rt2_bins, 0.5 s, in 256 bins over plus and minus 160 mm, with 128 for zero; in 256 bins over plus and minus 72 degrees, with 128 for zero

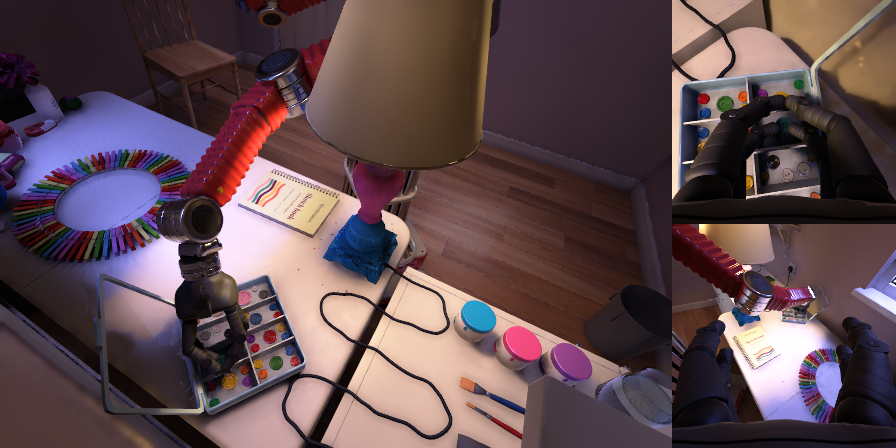R 475 -27 1142, -9 93 -36, 96 17 21, 126, tips 18 -74 147, 18 74 147, -18 74 147, -18 -74 147. L 549 593 776, -3 63 -78, 100 4 0, 0, tips 18 8 146, 18 -5 146, -18 -13 145, -18 14 146. Camera 466 819 1336, -25 -63 -74, -96 28 8

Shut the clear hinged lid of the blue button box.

0 128 128 128 128 128 128 0 128 128 128 128 128 128 128 128 128 128 128 128 128 128 125 128 128 128 245 128 135 129 128 119 129 128 125 128 128 130 129
